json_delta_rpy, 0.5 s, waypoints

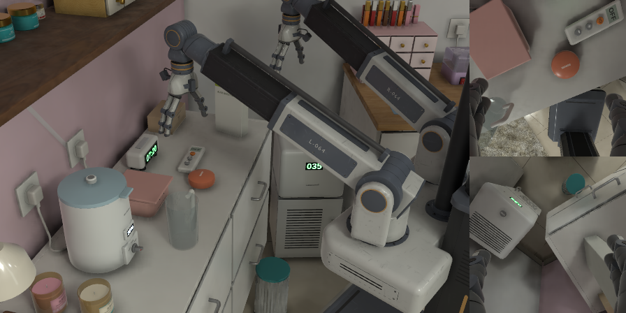R 636 -212 518, 0 0 -100, 0 100 0, 126, tips 0 -75 146, 12 74 147, -12 74 147. L 605 289 507, 0 0 -100, 0 -100 0, 126, tips 0 75 145, 12 -74 147, -12 -74 147. Camera -381 1148 1182, 58 -63 -52, -73 -68 1

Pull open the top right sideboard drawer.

{"right": {"position": {"x": -0.1, "y": -0.6, "z": -10.5}, "rotation": {"roll": 0.0, "pitch": -0.1, "yaw": 0.0}}, "left": {"position": {"x": 0.3, "y": -0.6, "z": -10.5}, "rotation": {"roll": 0.0, "pitch": -0.1, "yaw": 0.0}}}
